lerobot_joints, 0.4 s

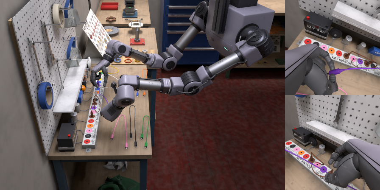R joints 35 0 85 17 -78 15, 670 -198 146, 6 42 -91, 100 -7 3, 23, tips 15 28 124, 22 66 125, 5 66 125, -11 40 66, -27 38 60. L joints 50 -14 52 20 -80 40, 674 5 117, -29 -72 -63, -86 -9 50, 1, tips 15 -34 108, 22 -55 109, 5 -45 63, -12 -42 56, -28 -40 51. Torso joints 523. Base. Camera 946 1152 1000, -30 -77 -56, -93 36 0
{"right_j1.pos": 35.0, "right_j2.pos": 0.4, "right_j3.pos": 85.0, "right_j4.pos": 17.4, "right_j5.pos": -78.3, "right_j6.pos": 15.3, "right_grip.pos": 24, "right_thumb_x.pos": 14.9, "right_thumb_y.pos": 27.9, "right_thumb_z.pos": 124.3, "right_index_x.pos": 22.2, "right_index_y.pos": 65.8, "right_index_z.pos": 125.1, "right_middle_x.pos": 5.0, "right_middle_y.pos": 65.6, "right_middle_z.pos": 125.0, "right_ring_x.pos": -11.3, "right_ring_y.pos": 39.6, "right_ring_z.pos": 66.4, "right_little_x.pos": -27.1, "right_little_y.pos": 37.9, "right_little_z.pos": 59.5, "left_j1.pos": 50.2, "left_j2.pos": -13.6, "left_j3.pos": 51.8, "left_j4.pos": 19.7, "left_j5.pos": -80.1, "left_j6.pos": 40.2, "left_grip.pos": 1, "left_thumb_x.pos": 14.9, "left_thumb_y.pos": -34.0, "left_thumb_z.pos": 107.7, "left_index_x.pos": 21.6, "left_index_y.pos": -55.3, "left_index_z.pos": 109.2, "left_middle_x.pos": 5.0, "left_middle_y.pos": -44.6, "left_middle_z.pos": 62.8, "left_ring_x.pos": -11.7, "left_ring_y.pos": -41.9, "left_ring_z.pos": 55.8, "left_little_x.pos": -27.6, "left_little_y.pos": -39.5, "left_little_z.pos": 50.8, "t1.pos": 523.2, "forward.pos": 0.0, "left.pos": 0.0, "turn_left.pos": 0.0}

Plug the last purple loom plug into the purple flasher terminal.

{"right_j1.pos": 43.1, "right_j2.pos": -1.8, "right_j3.pos": 71.4, "right_j4.pos": 42.4, "right_j5.pos": -76.4, "right_j6.pos": -1.7, "right_grip.pos": 24, "right_thumb_x.pos": 14.8, "right_thumb_y.pos": 27.7, "right_thumb_z.pos": 124.2, "right_index_x.pos": 22.2, "right_index_y.pos": 66.1, "right_index_z.pos": 125.1, "right_middle_x.pos": 5.0, "right_middle_y.pos": 65.5, "right_middle_z.pos": 125.0, "right_ring_x.pos": -11.5, "right_ring_y.pos": 39.6, "right_ring_z.pos": 66.5, "right_little_x.pos": -26.7, "right_little_y.pos": 37.9, "right_little_z.pos": 58.9, "left_j1.pos": 50.3, "left_j2.pos": -13.6, "left_j3.pos": 51.7, "left_j4.pos": 19.8, "left_j5.pos": -80.0, "left_j6.pos": 40.2, "left_grip.pos": 1, "left_thumb_x.pos": 16.4, "left_thumb_y.pos": -39.1, "left_thumb_z.pos": 105.4, "left_index_x.pos": 20.6, "left_index_y.pos": -49.6, "left_index_z.pos": 106.2, "left_middle_x.pos": 5.0, "left_middle_y.pos": -44.7, "left_middle_z.pos": 62.7, "left_ring_x.pos": -11.6, "left_ring_y.pos": -41.9, "left_ring_z.pos": 55.8, "left_little_x.pos": -27.4, "left_little_y.pos": -39.6, "left_little_z.pos": 50.7, "t1.pos": 523.2, "forward.pos": -0.2, "left.pos": -0.2, "turn_left.pos": 0.0}
